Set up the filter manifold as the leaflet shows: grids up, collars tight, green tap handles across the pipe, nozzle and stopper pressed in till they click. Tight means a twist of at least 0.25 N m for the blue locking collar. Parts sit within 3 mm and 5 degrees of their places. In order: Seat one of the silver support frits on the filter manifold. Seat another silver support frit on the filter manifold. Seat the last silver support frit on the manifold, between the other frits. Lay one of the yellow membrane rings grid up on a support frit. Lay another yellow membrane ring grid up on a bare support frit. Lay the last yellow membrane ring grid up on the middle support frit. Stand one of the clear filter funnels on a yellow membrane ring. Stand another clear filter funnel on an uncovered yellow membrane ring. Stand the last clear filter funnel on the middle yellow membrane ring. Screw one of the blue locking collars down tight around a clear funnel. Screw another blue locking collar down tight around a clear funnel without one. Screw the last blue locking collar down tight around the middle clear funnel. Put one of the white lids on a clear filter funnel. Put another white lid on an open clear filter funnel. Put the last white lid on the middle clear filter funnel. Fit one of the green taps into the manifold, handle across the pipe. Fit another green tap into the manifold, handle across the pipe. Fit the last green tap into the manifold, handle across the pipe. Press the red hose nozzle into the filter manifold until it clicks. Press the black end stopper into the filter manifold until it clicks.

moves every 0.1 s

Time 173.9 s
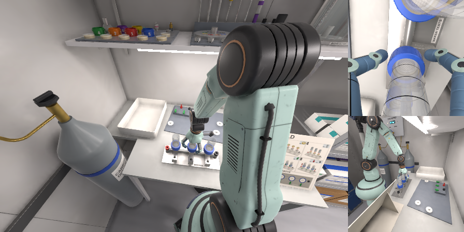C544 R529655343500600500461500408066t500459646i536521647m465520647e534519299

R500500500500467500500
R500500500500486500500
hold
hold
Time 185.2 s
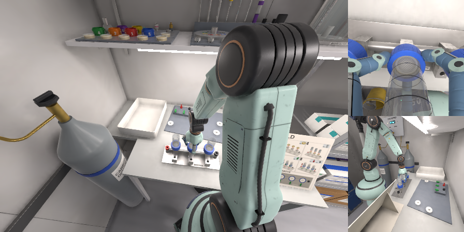C544 R528655343501600500585499447053t500465646i533516646m474518646e534519299

Rt500496500i503502500m496502500
Rt500497500
hold
Ri500502500m495502500
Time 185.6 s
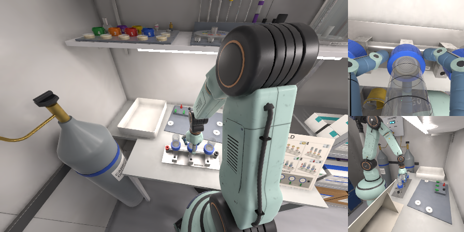C544 R528655343501600500584499446061t500460646i536518646m470520646e534519299

Rm495501500
R500494500t500499500
R501485501i500501500
R501474501
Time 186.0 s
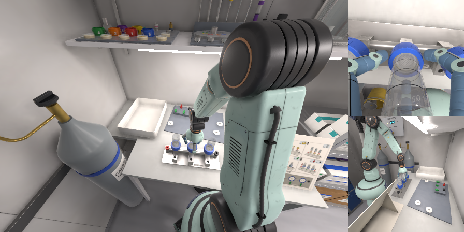C544 R528651343501600500584499446065t500460646i535520646m466520646e535517296

R500464500t500499501i500501500m499500501
R498457503
R496454507
R493459514
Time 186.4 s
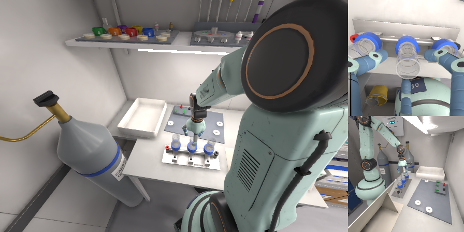C544 R527632345501600501584500446066t500459647i535520646m465521647e537512282

R490472519
R490485520
R492495517
R495500510
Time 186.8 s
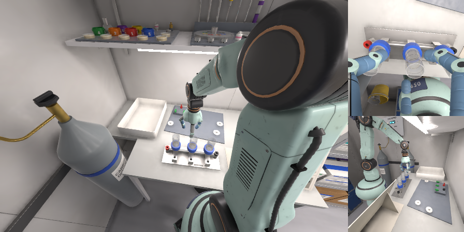C544 R524626352501600500584499446066t500459647i535520646m465521647e536513284

hold
hold
R496501507500499501500t500503500i498499500m502498500
R491503517500496501500t500512500i490494500m511494500
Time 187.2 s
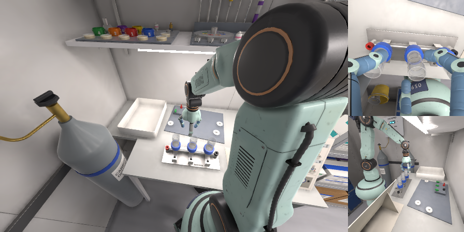C544 R522627355500600500585500448064t500460647i535520646m465520647e536513286

R486511528500488500500t500512500m511494500
R482520535500480500500t500513500i490494500m511494500
R479526541500473500500t500502499i496498500m502499499
R477530545501468500500t500510497i488493496m512493495
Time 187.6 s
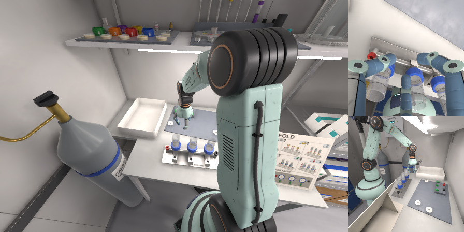C544 R514636371501600499598499478040t500472646i524514646m476514647e531520302

R476531546501465500500t500504500i496498500m504497500
R477531546501462501500t500503501i497498501m503498501
R477532547501461501500t500503499i495497499m504497499
R477531546501461501500t500518492i478487488m521488488
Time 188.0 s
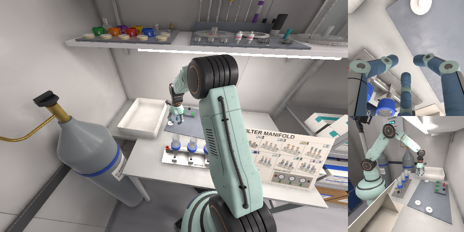C544 R504649392501600499594500534025t500479645i517510645m483510645e524536322

R477530544501463501500t500500501i500500501m499500500
R479528540501466501500i506504503
R483525534501470501500t500490504i512507506m488507506
R487522527501476501500t500496501
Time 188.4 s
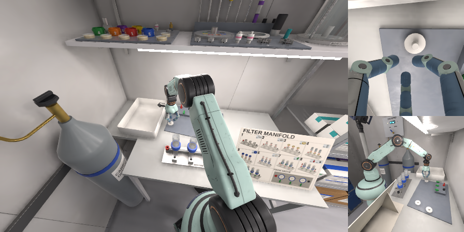C544 R495661408500600498567501574027t500478647i518510646m481510646e518554336

R491518518502484500500
R494514510502493500500
R497507504501498501500
hold
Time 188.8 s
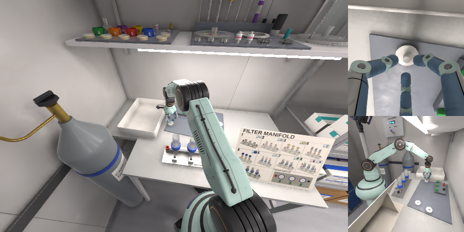C544 R493666412500600499559501581029t500477647i519511646m480511646e516562340

hold
hold
R501505501500494500500
R502510501500489499500
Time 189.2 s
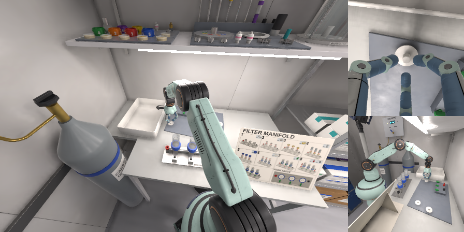C544 R493667412500600499554501584029t500477647i519511646m480511646e516563340

R502513501500490499500
R502514500501492500500
R501512500
R501508500500498500500
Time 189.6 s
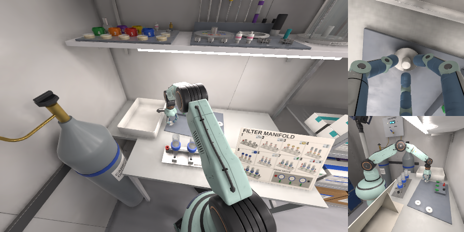C544 R494673412500600500546500589029t500477647i519511646m480511646e516565341

R500504500
hold
hold
hold
Rt500512500i491495500m510495500
